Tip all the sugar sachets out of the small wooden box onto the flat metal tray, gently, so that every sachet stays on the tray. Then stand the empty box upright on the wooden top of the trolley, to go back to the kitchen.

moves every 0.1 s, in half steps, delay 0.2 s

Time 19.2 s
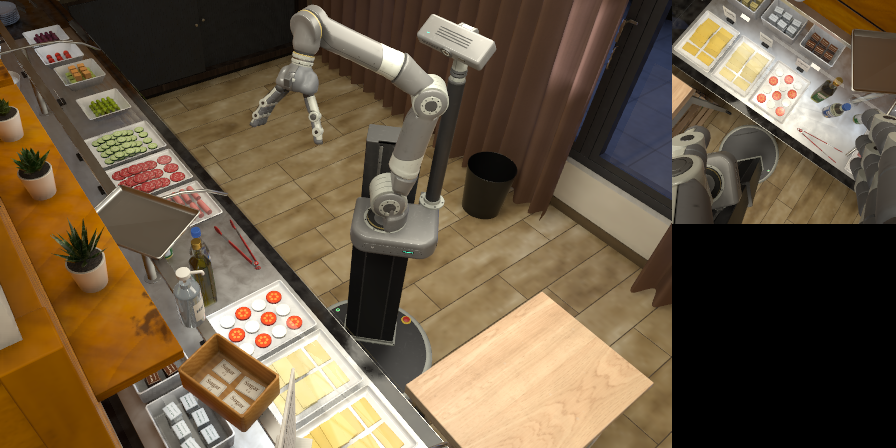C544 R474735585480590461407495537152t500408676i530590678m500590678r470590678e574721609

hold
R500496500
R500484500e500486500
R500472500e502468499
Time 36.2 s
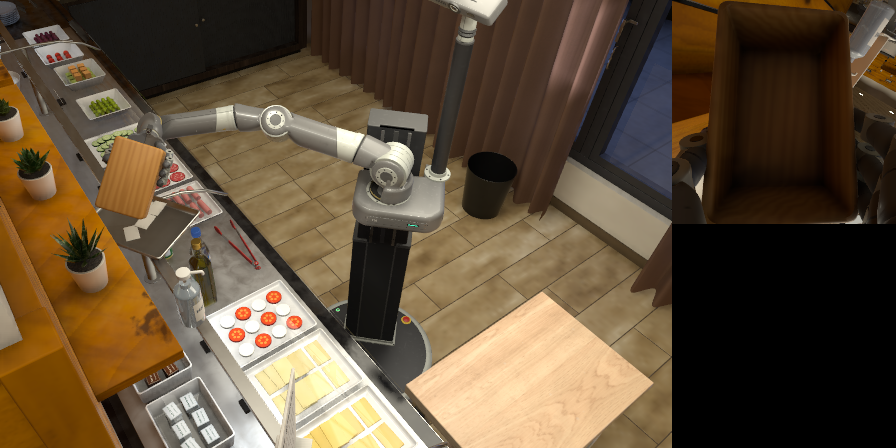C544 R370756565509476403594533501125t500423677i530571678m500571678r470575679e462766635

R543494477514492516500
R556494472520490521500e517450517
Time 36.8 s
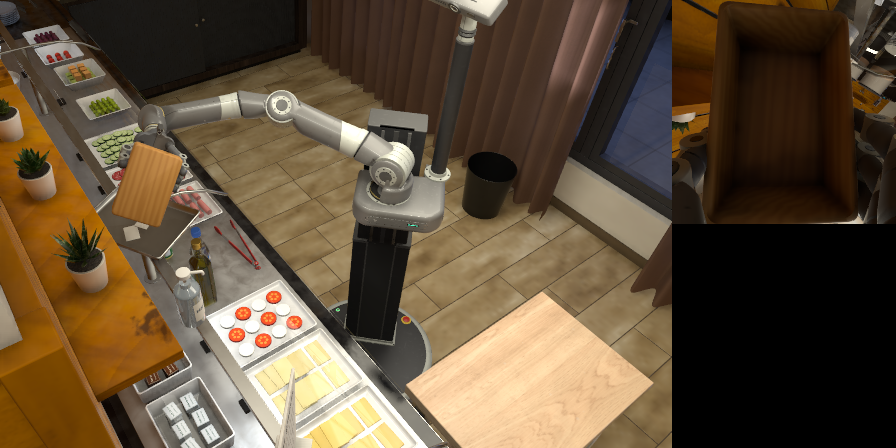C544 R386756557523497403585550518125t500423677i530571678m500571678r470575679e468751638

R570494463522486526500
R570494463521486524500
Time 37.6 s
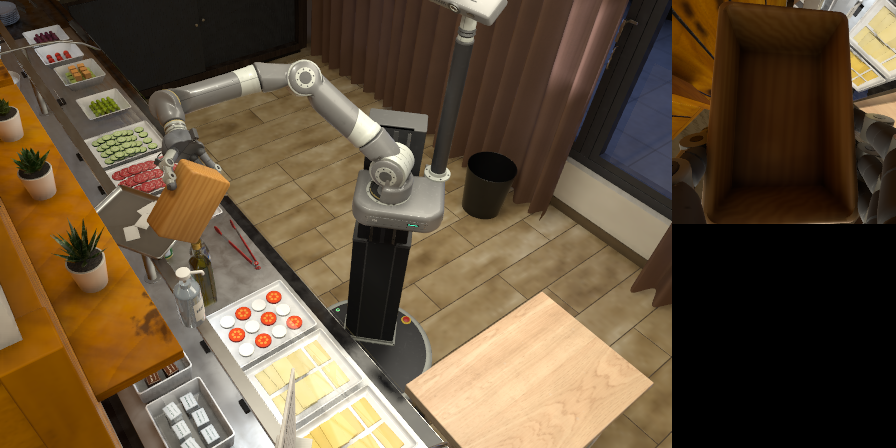C544 R416755541537538415556564553125t500423677i530571678m500571678r470575679e483723631

R581496453521484524500
R582498450521482522500
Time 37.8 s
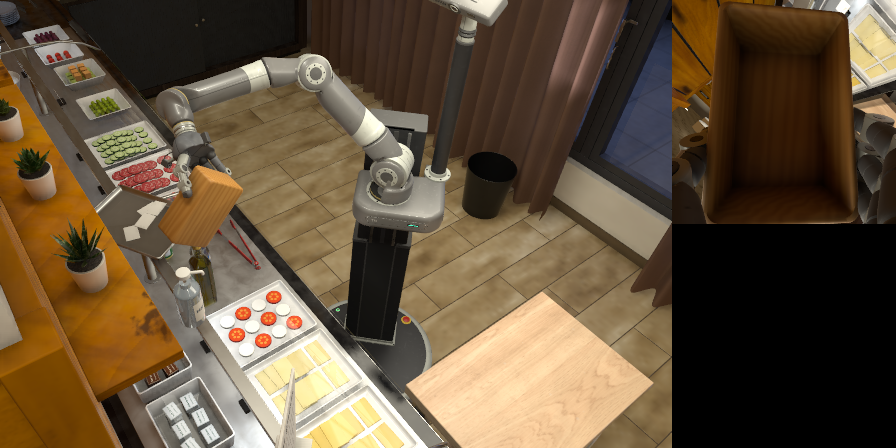C544 R427755534538551423544564563125t500423677i530571678m500571678r470575679e493711623

R585498447521482522500
R585500447519482523500e562460466
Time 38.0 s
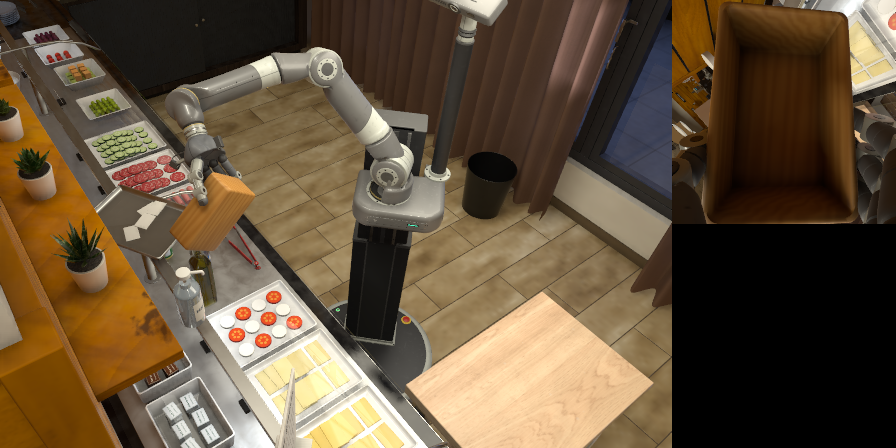C544 R436756529538560429534562571125t500423677i530571679m500571678r470575679e500705618

R585500447519482523500e561464468
R583500448519482525500e560468464
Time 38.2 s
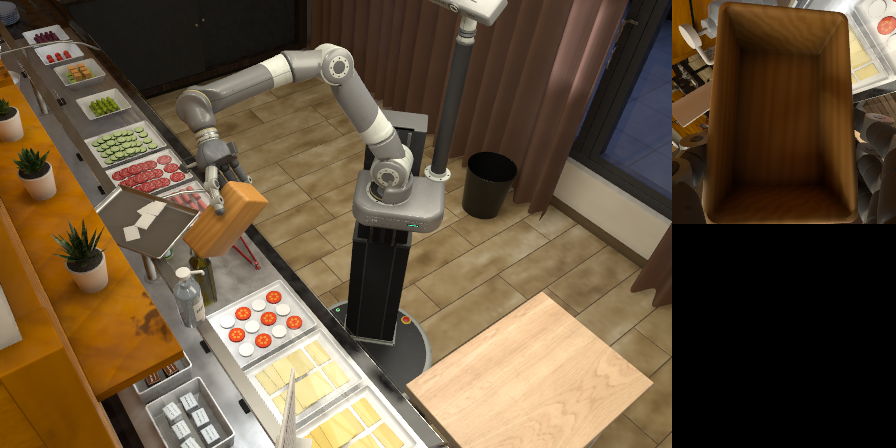C544 R446756523536568437523559577125t500423677i530571679m500571678r470575679e507700614

R585500445517482526500e562470464
R586502443517482524500m500483502r500496501e560476466
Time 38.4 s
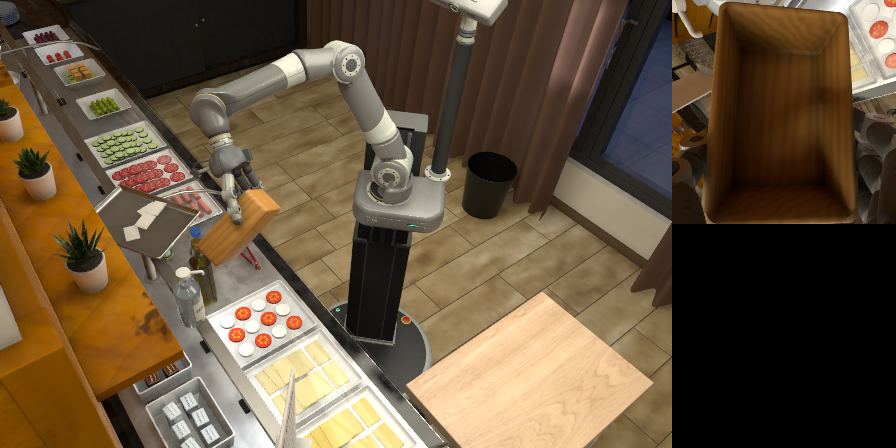C544 R455756518534576445512555583125t500423677i530571679m500571678r470575679e514696610

R588502444517482524500e559480469
R587504446515484524500e556484472
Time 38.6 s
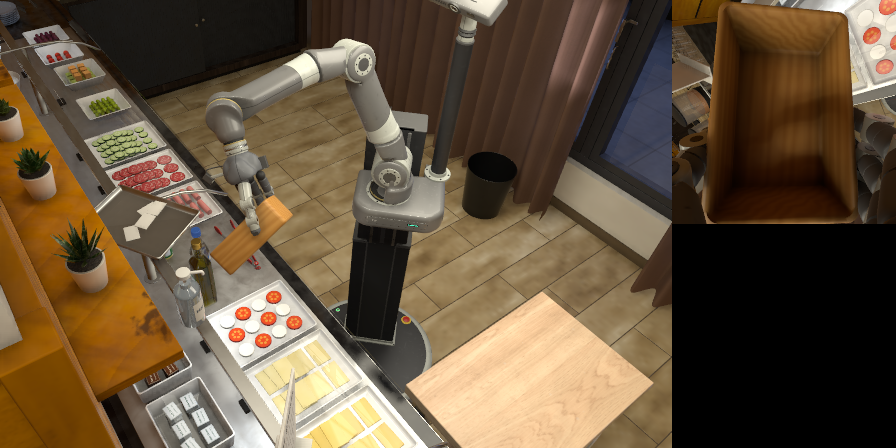C544 R465757511530583452501550587125t500423677i530571679m500571679r470575679e521694606

R587506446513484525500e553486477
R590508448513482525500
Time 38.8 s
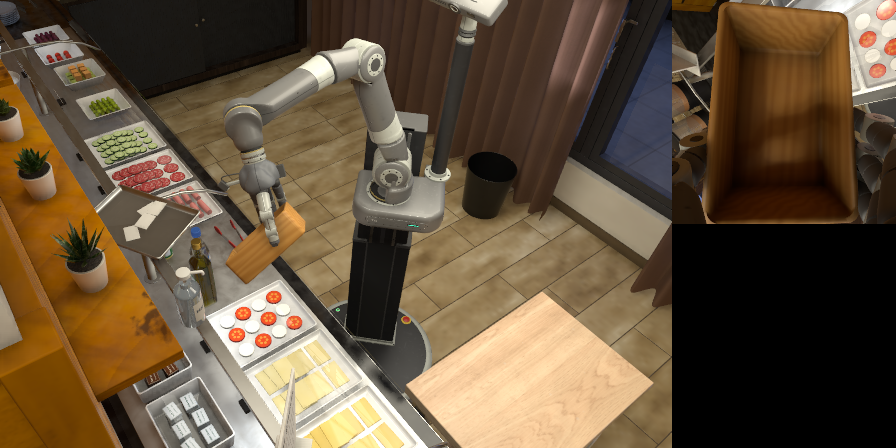C544 R474758505525588459491544589125t500423677i530571679m500571679r470575679e527692603

R592508449513482525500
R594510453513482525500
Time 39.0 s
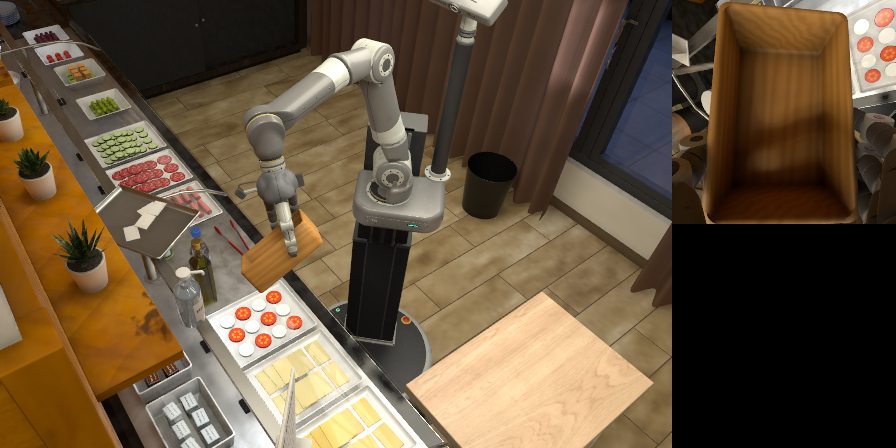C544 R484759499518592466481538591125t500423677i530571679m500571679r470575679e532691601

R594510454511482526500
R596512458509482525500
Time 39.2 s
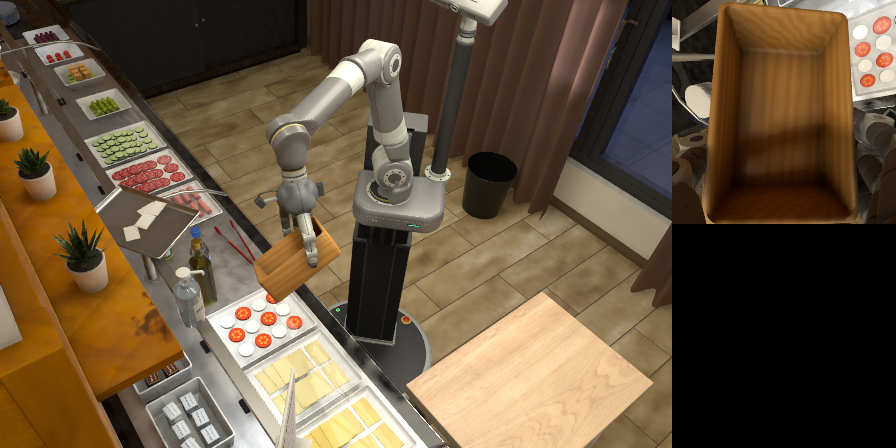C544 R494760494511595472471530591125t500423677i530571679m500571679r470575679e537690599

R596514460507482525500
R598516464506480523500
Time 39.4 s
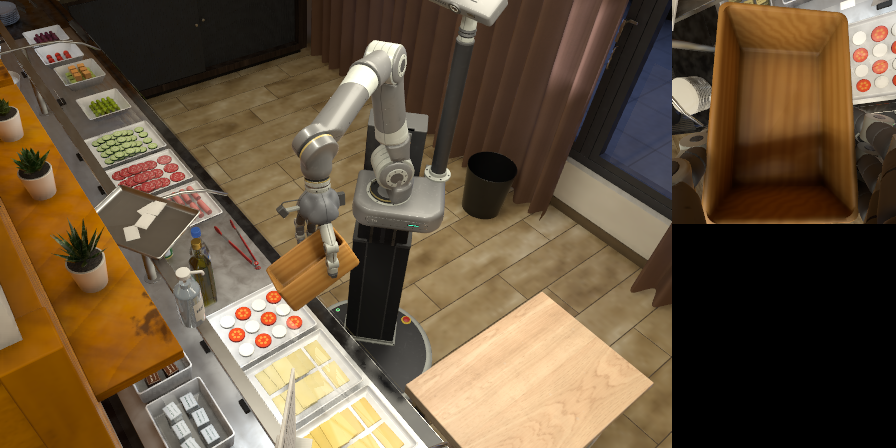C544 R505762489504597476462524589125t500423677i530571679m500571679r470575679e540689597

R601520469504480524500
R600522471504480524500e506500487
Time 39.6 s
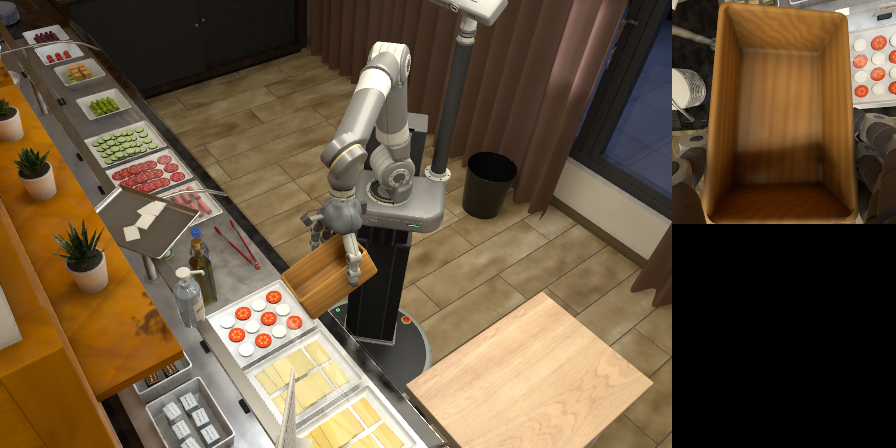C544 R515764485496598479453517587125t500423677i530571679m500571679r470575679e542689595

R600522476502480523500e499502484
R601528480500480519500
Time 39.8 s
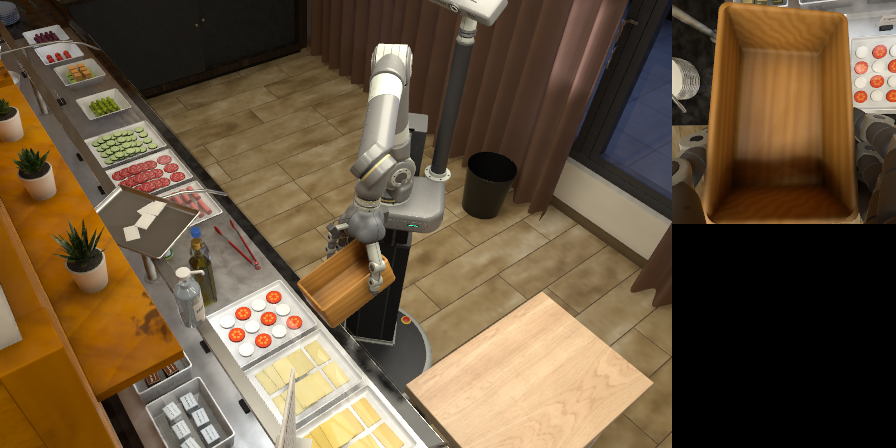C544 R527767482489597480445511583125t500423677i530571679m500571679r470575679e543689594

R602532483500478519500
R601534486498478518500
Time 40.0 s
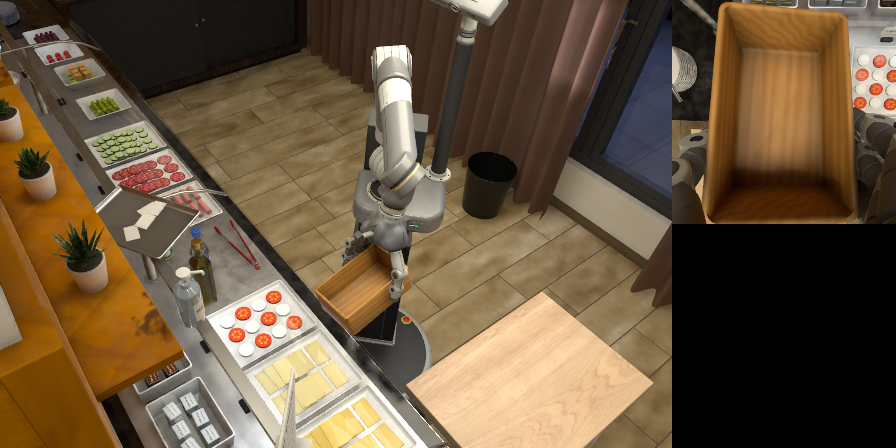C544 R537770479483596480439506579125t500423677i530571679m500571679r470575679e542690591

R600536489497478516500
R597542492498478513500
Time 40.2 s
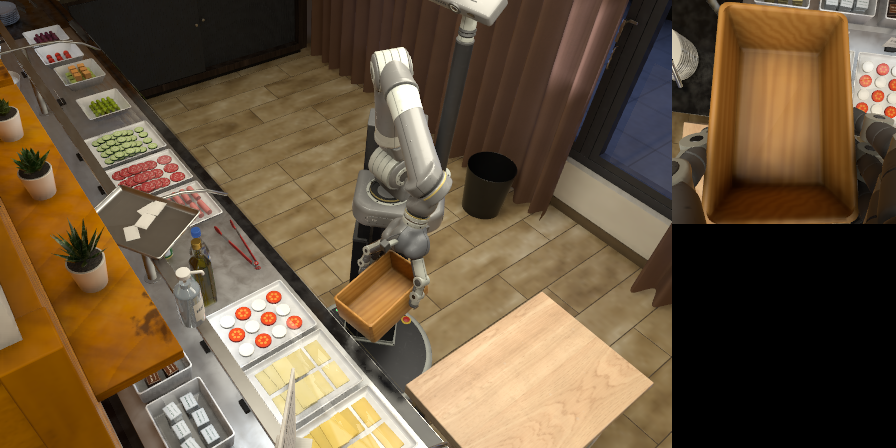C544 R549774478477595478432501573125t500423677i530571679m500571679r470575679e543691588

R592548491498478511500e493514449
R590554490498476511500e494518445
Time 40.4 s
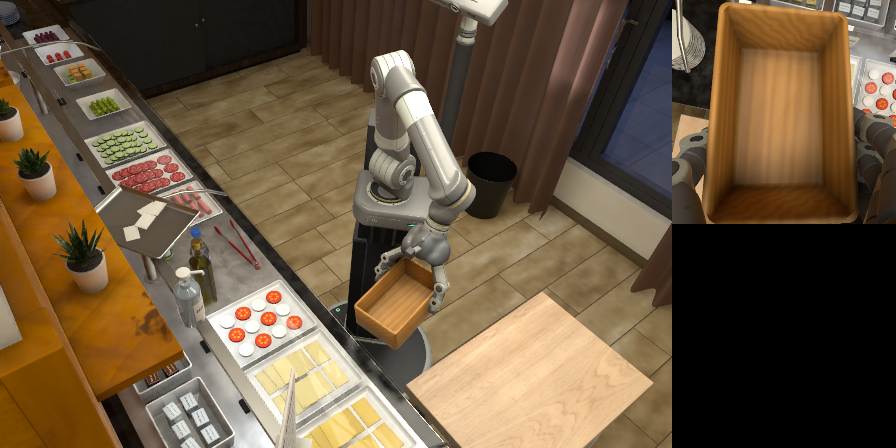C544 R560778477474593475426497567125t500423677i530571679m500571679r470575679e543692583

R588558491497476510500
R584562492498476507500
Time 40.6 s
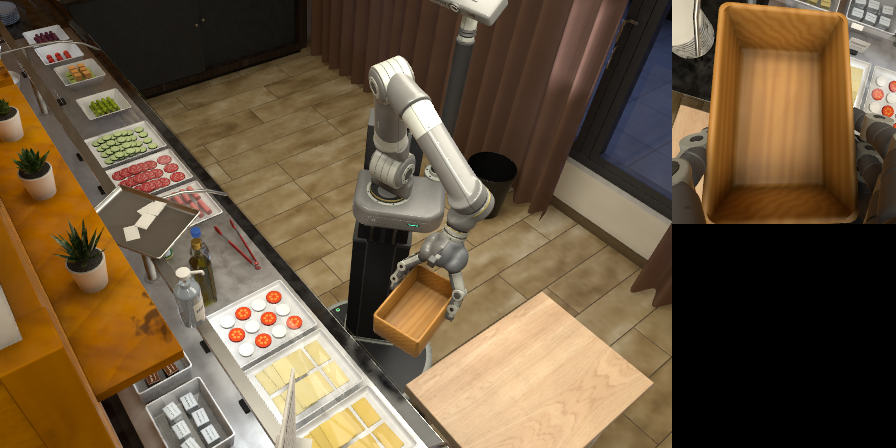C544 R570785475472592472420494560125t500423677i530571679m500571679r470575679e542694577

R580566493498476505500
R577570490498478505500
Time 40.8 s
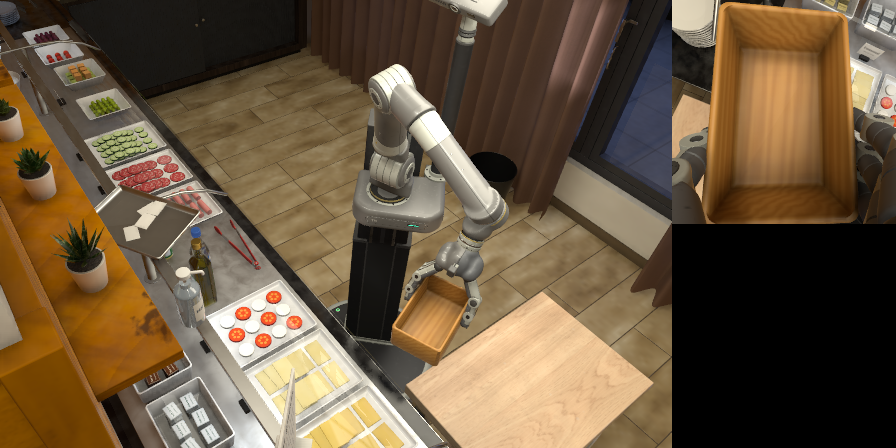C544 R579792474471591470416491553125t500423677i530571679m500571679r470575679e543696570

R573574491497478503500e513534434
R573576490499476503500
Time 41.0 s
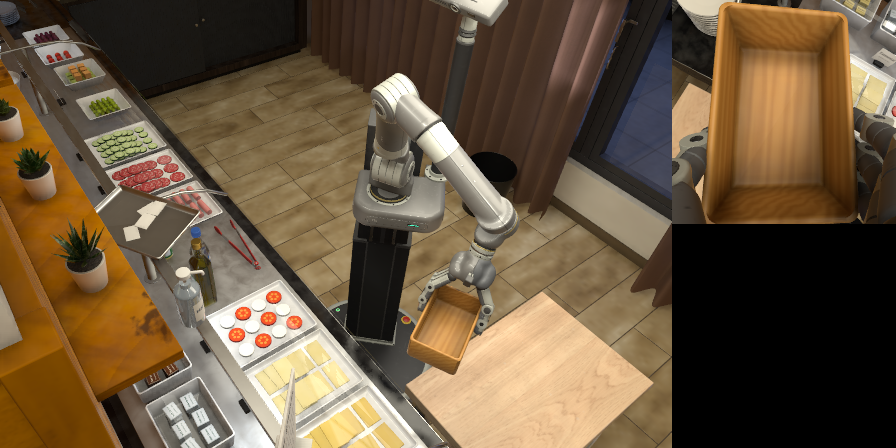C544 R588800473472590467412489545125t500423677i530571679m500571679r470575679e545699563

R569576491499476503500
R565578492498478501500
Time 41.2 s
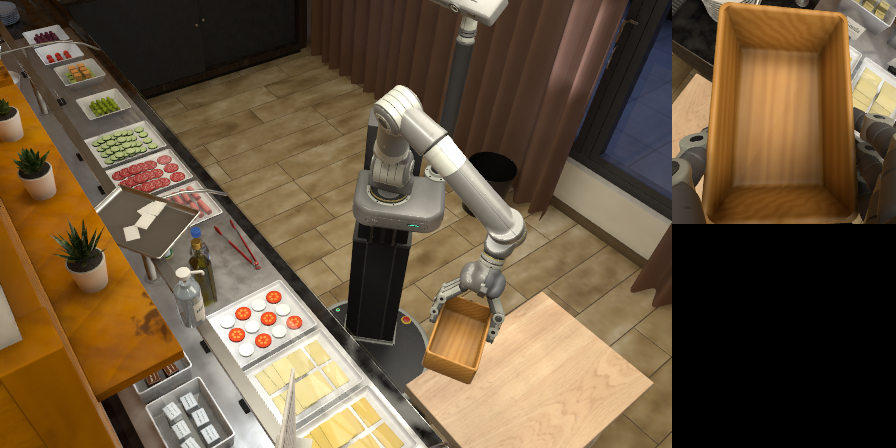C544 R596808472474590464408488537125t500423677i530571679m500571679r470575679e546704555

R565580492497478499500
R562582489498478501500e525548443
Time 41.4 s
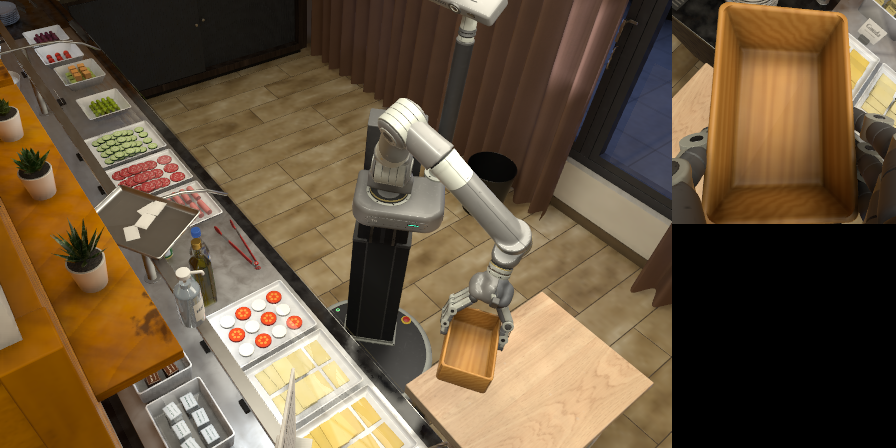C544 R604817471476589462405488529125t500423677i530571679m500571679r470575679e550708549

R558582490500478500500
R558584490499478498500
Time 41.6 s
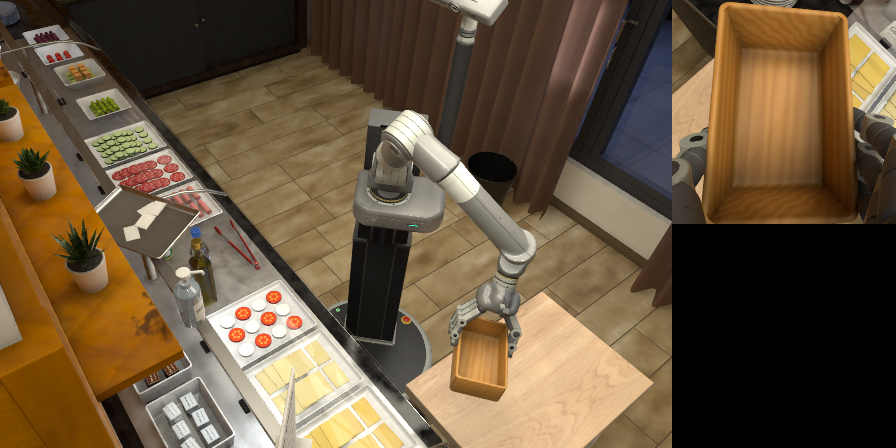C544 R611827470479589459403487521125t500423677i530571679m500571679r470575679e553714542

R556584491497478499500e522562448
R554586492497478499500
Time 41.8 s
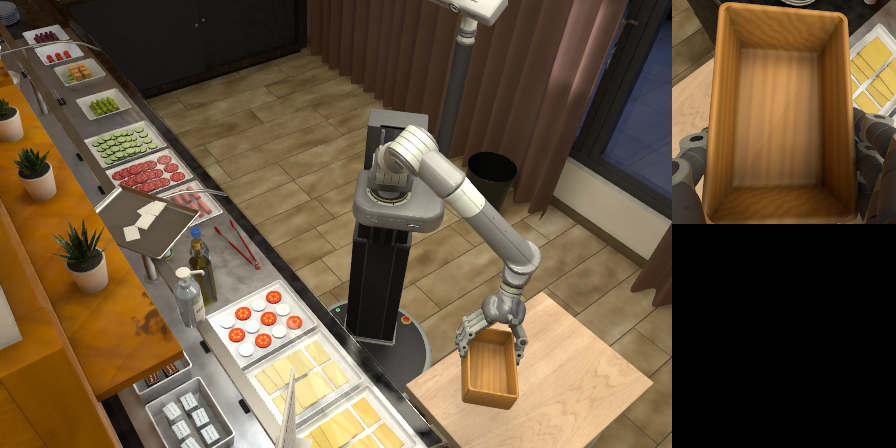C544 R618836469483589458402487513125t500423677i530571679m500571679r470575679e557720536

R551586489499478498500
R552586490499478496500
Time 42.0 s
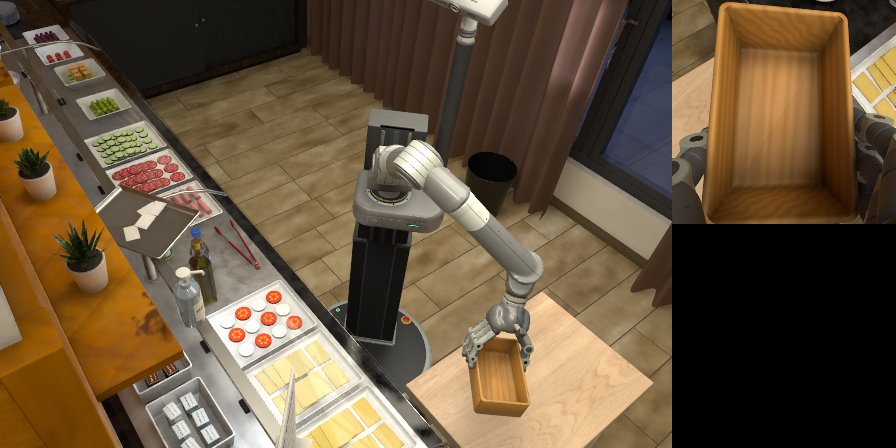C544 R624846468486589456401487504125t500423677i530571679m500571679r470575679e560727530

R552588492499478496500
R550588491497478497500
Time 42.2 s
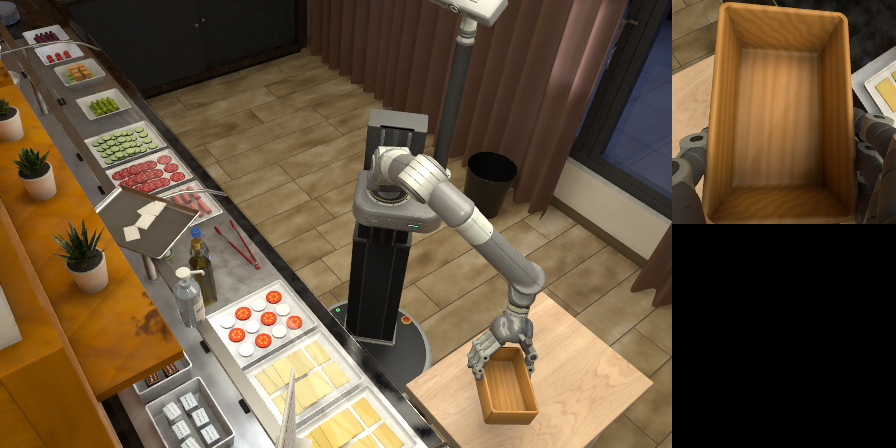C544 R631856467491589456401488496125t500423677i530571679m500571679r470575679e564734526

R545588491497480497500e527570469
R544584491497480497500
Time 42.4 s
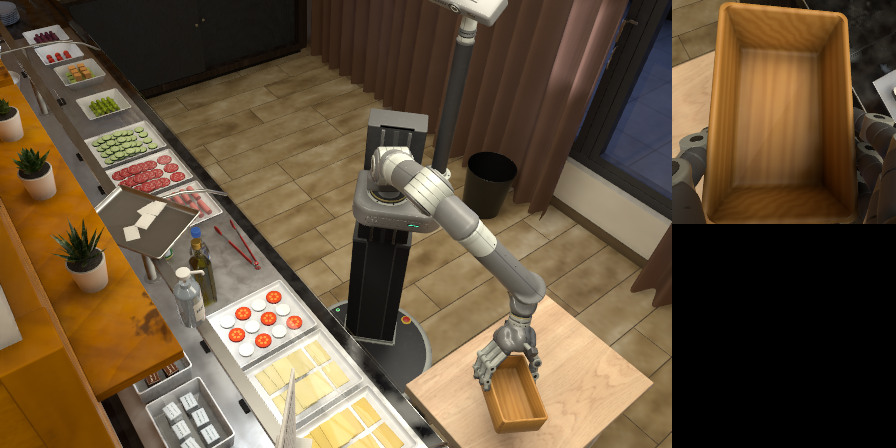C544 R637866466495589455401488487125t500423677i530571679m500571679r470575679e568742523

R537576491497482497500
R529562492497486497500
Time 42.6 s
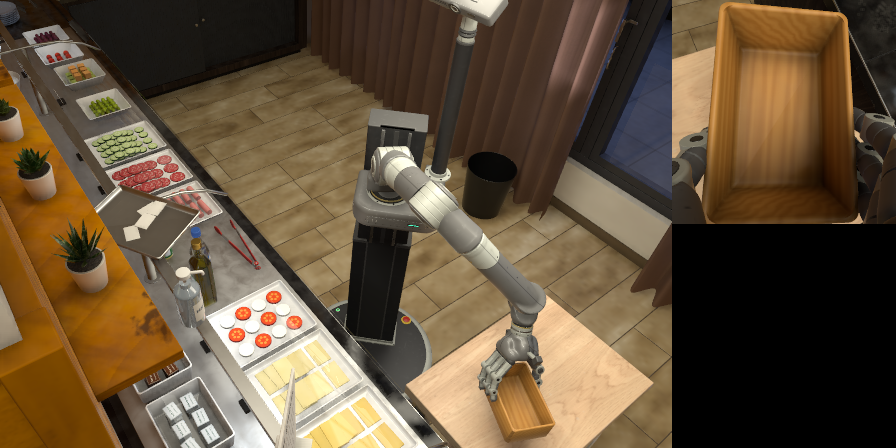C544 R642876465499589454403489480125t500423677i530571679m500571679r470575679e572750519

R521548493497490497500
R513536495
